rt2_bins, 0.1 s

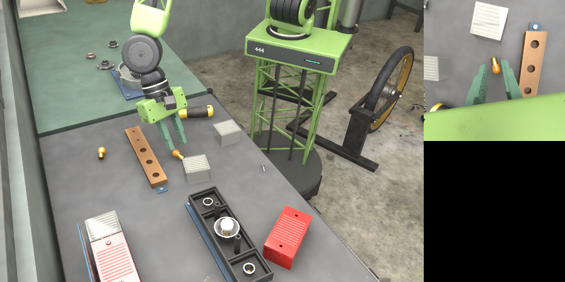R 829 -24 965, 14 41 -90, 94 -33 0, 28. Base. Camera 1406 380 1566, -68 -36 -64, -47 88 0

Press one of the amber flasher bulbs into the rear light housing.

0 128 127 125 128 128 128 186 128 128 128
